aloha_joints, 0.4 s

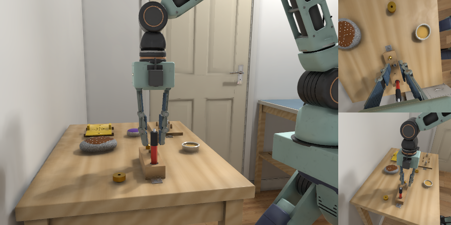R joints 9 19 -4 104 2 56 -96, 480 -100 911, 0 0 -100, -99 15 0, 30. Torso joints 255. Base. Camera 679 531 1091, -35 -92 -18, -93 36 1
[0.158, 0.340, -0.076, 1.824, 0.036, 0.980, -1.672, 0.22, 0.255, 0.000, 0.000, 0.000]

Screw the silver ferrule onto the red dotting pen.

[0.160, 0.353, -0.074, 1.842, 0.037, 0.947, -1.673, 0.22, 0.255, 0.000, 0.000, 0.000]
